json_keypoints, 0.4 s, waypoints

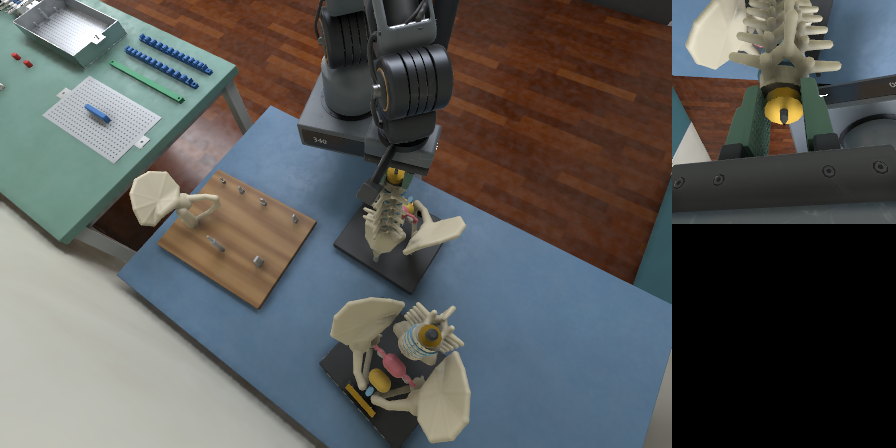R 347 168 386, 0 -1 -100, -1 -100 1, 29. Base. Camera 655 203 868, -36 -19 -91, -31 95 -7
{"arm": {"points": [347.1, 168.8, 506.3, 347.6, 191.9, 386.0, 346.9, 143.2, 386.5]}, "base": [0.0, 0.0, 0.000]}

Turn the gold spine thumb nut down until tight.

{"arm": {"points": [346.4, 169.1, 506.2, 354.3, 174.2, 386.2, 338.6, 161.8, 386.3]}}
